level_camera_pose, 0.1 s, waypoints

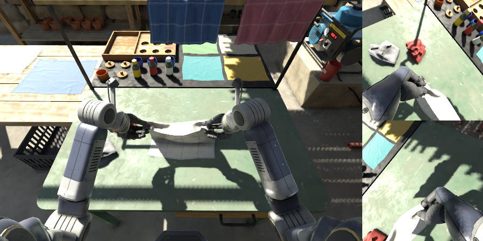R 92 530 394, -74 60 30, 67 67 32, 0, tips 16 42 124, 22 51 126, 6 46 125, -13 47 122, -28 49 109. L -125 531 395, 75 60 28, 66 -67 -33, 0, tips 14 -47 124, 22 -54 127, 3 -51 126, -13 -47 121, -28 -49 109. Base. Head 0 52. Camera 1494, 0 79 61, 100 0 0
R523633349426560530567567532000t500500500i500500500m500500500r500500500l500500500 L469633349575560528566433467000t500500500i500500500m500500500r500500500l500500500 B500500500 E500500

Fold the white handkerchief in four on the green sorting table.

R523636352426562526567568529000t505534481i497479490m499491495l500501500 L469637352575561527567432469000t505464481i497522490m502512494l500499500 E500498
